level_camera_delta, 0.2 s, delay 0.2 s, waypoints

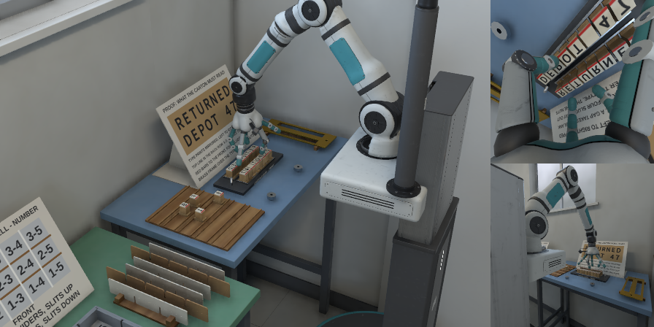R 9 1138 2003, 11 99 5, -79 5 61, 75, tips 0 -46 146, 112 -36 130, 27 37 147, -27 37 146, -113 -37 129. Base. Camera 1220, 0 51 86, 100 1 0

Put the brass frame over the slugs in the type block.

R534503543500532502520t500489500i501500500m507509500r493509500l500500500 B500500500
